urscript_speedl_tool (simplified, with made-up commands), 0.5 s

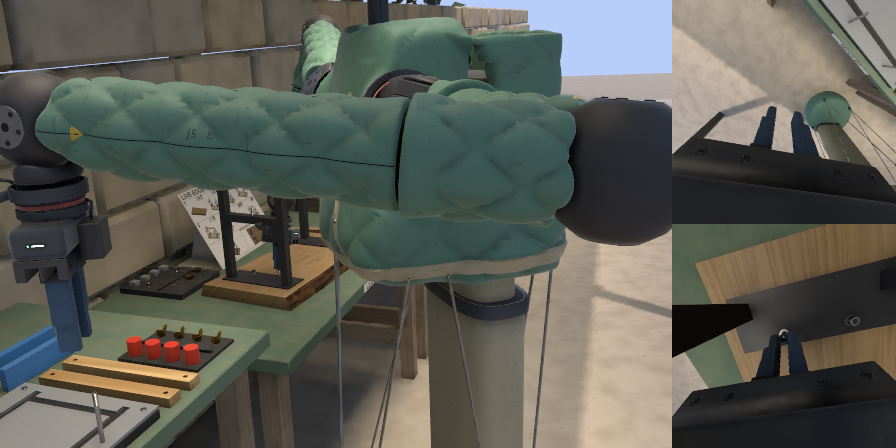R -216 688 2016, -9 98 -17, -87 0 49, 12. L -274 269 623, 0 100 0, -7 0 100, 22. Base. Camera 1491, -2 27 96, 100 6 0

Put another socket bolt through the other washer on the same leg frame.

right: speedl(in_tool([-0.006, 0.000, 0.022, 0.00, 0.00, 0.00]), a=5)
right: rq_move(255)
left: speedl(in_tool([0.000, 0.001, -0.001, 0.00, 0.00, 0.00]), a=5)
left: rq_move(203)
set_base([0.000, 0.000, 0.000])
